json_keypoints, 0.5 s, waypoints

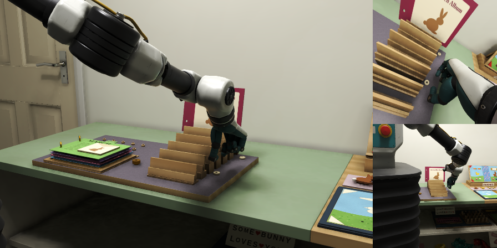R 355 -627 62, 2 15 -99, 93 -36 -3, 19, tips 16 23 106, 17 69 108, 6 44 74, -10 40 66, -21 39 59. Base. Camera -675 -757 400, 95 20 -23, 20 -98 -1
{"arm": {"points": [352.5, -644.8, 180.4, 337.0, -620.2, 62.4, 373.1, -634.0, 61.1], "thumb": [16.2, 22.7, 105.8], "index": [17.0, 69.2, 107.6], "middle": [5.6, 43.5, 74.1], "ring": [-10.2, 40.4, 65.8], "little": [-21.0, 39.1, 59.5]}, "base": [0.0, 0.0, 0.000]}

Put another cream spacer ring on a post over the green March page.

{"arm": {"points": [348.4, -647.7, 158.9, 340.7, -619.6, 41.1, 373.4, -634.1, 41.0], "thumb": [17.0, 24.8, 106.3], "index": [16.8, 68.5, 107.4], "middle": [6.6, 43.5, 74.3], "ring": [-9.7, 40.4, 66.0], "little": [-21.1, 38.6, 59.8]}, "base": [0.2, 0.2, 0.000]}
